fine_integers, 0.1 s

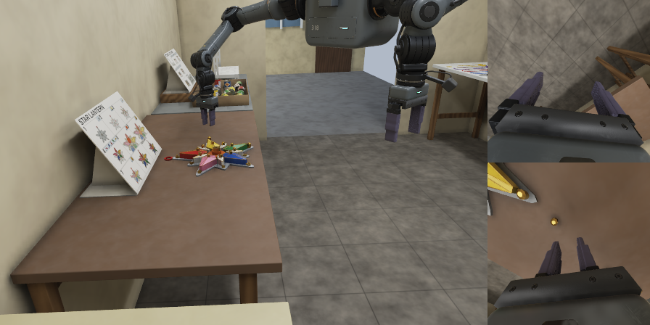R 340 -493 71, 0 0 -100, 39 -92 0, 32. L 300 450 244, 0 0 -100, 100 0 0, 94. Base. Camera 1137 923 545, -53 -75 -39, -81 59 -4
33965,-49259,7140,-30791,-6191,-23,3213,29994,44999,24411,22196,22195,33,9400,0,0,0

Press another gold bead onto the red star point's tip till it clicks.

30964,-53828,7151,-31415,-214,-34,3213,30008,45009,24419,22203,22201,45,9400,9,17,0
